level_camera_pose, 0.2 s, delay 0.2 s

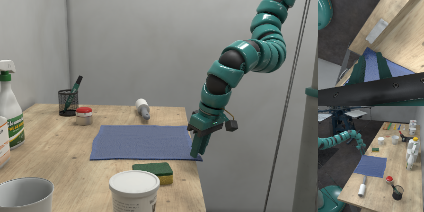R 120 368 935, -20 97 17, -66 0 -75, 25. Camera 395, 1 24 97, 100 -2 0
R530592484480597517434500425025

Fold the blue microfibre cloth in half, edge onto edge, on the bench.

R530595484481597517434500425038
